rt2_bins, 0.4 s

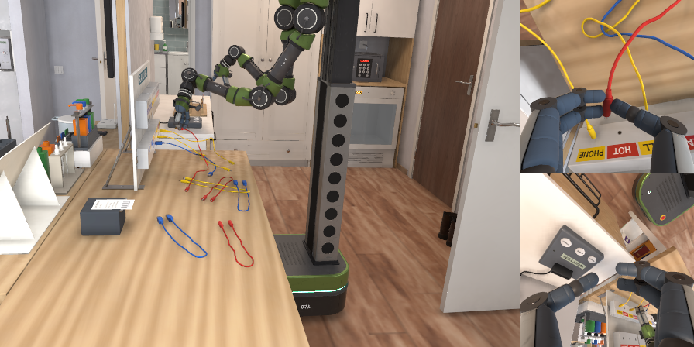R 423 -369 1033, 21 26 -94, -76 65 0, 21, tips 0 -20 130, 12 19 131, -12 19 131. L 604 70 928, 9 -4 -100, 34 94 -1, 6, tips 0 12 129, 12 -11 130, -12 -11 130. Base. Camera 542 2192 1429, -14 -94 -31, -99 13 5

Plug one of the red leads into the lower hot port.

0 128 128 128 128 128 128 212 128 128 128 128 128 128 128 128 128 154 127 117 131 138 173 255 128 128 128 128 129 127 128 128 128 128 128 128
